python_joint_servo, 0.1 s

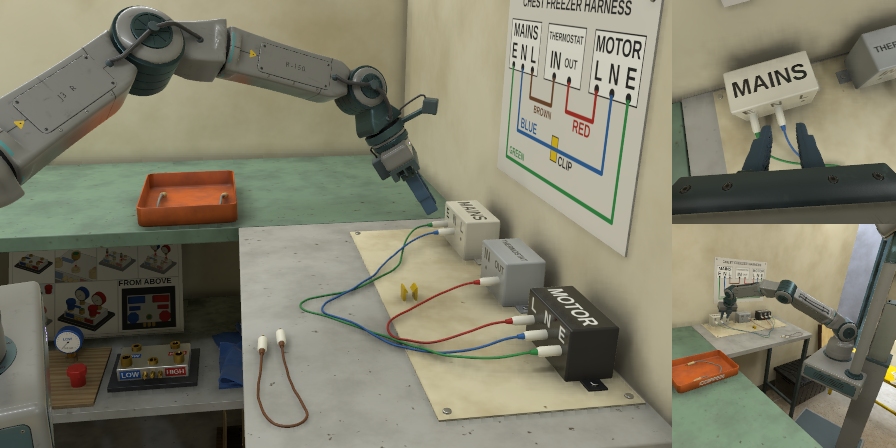R joints -40 62 -45 59 21 45 38, 791 182 88, 48 -24 -85, -44 -90 0, 27. Torso joints 498. Camera 206 -810 444, 36 87 -33, 92 -39 0
arm.servo_j([-0.705, 1.081, -0.786, 1.037, 0.363, 0.787, 0.659])
arm.gripper.move(0.027)
torso.move(0.498)

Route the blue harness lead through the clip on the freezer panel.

arm.servo_j([-0.734, 1.104, -0.871, 0.994, 0.396, 0.925, 0.807])
arm.gripper.move(0.022)
